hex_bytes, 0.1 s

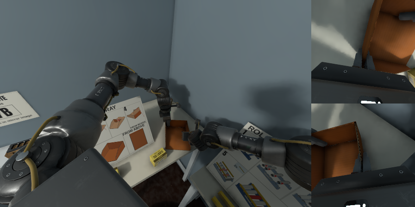R 207 581 433, 4 73 69, 100 -1 -6, 3. L 90 571 519, 20 98 0, -5 1 -100, 9. Base. Head 38 38. Camera 607, 0 61 79, 100 0 0

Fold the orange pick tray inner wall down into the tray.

8088197E57D581E806C49800800800800800800F40800800800800800
